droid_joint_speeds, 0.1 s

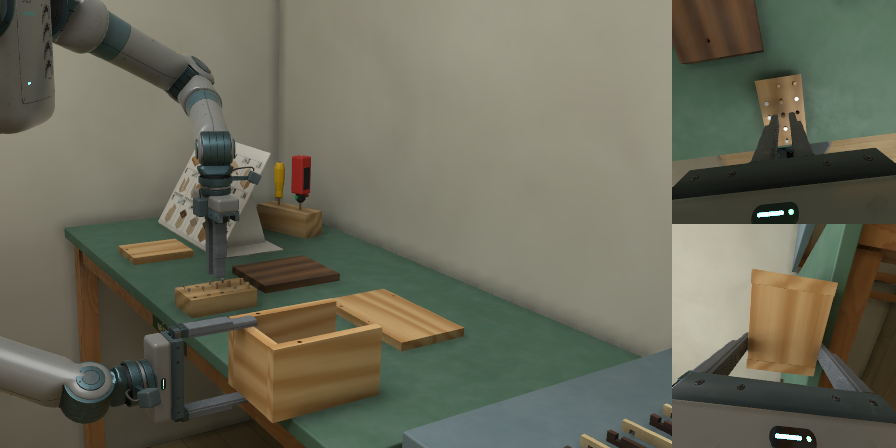R joints -22 4 2 92 123 -35 -34, 479 -163 61, 88 47 -1, -1 0 -100, 119. L joints 57 53 -99 124 52 -74 108, 397 254 81, 0 0 -100, 48 -87 0, 19. Torso joints 879. Base. Camera 525 -1381 599, 7 97 -25, 100 -7 3

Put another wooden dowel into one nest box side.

[0.00, 0.00, 0.00, 0.00, 0.00, 0.00, 0.00, 0.15, -0.06, -0.02, -0.02, -0.06, -0.06, 0.05, -0.01, 0.85, 0.000, 0.000, 0.000, 0.00]
